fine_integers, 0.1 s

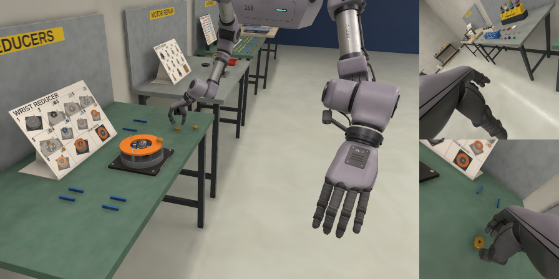R 30 -455 45, 0 0 -100, 25 -97 0, 35, tips 15 21 124, 23 72 125, 5 72 125, -11 40 66, -27 38 60. L 593 425 300, 0 0 -100, -100 0 0, 96, tips 15 12 123, 26 -105 124, 5 -106 125, -16 -106 122, -40 -102 103. Base. Camera 1125 490 692, -73 -50 -46, -57 82 3
2996,-45478,4514,-31133,-3983,-9,3549,1479,2142,12443,2272,7194,12542,500,7188,12520,-1130,3996,6592,-2709,3783,5962,59252,42464,29981,22215,-22214,1,9600,1505,1199,12309,2592,-10543,12444,500,-10619,12530,-1612,-10634,12168,-3972,-10202,10319,0,0,0

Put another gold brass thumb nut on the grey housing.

3488,-45380,3314,-31135,-3984,-10,3573,1514,2107,12465,2300,7180,12500,500,7220,12539,-1155,4057,6531,-2741,3793,5893,59255,42467,29987,22215,-22214,1,9600,1500,1196,12309,2592,-10541,12444,500,-10617,12530,-1612,-10633,12168,-3972,-10201,10319,3,-1,1
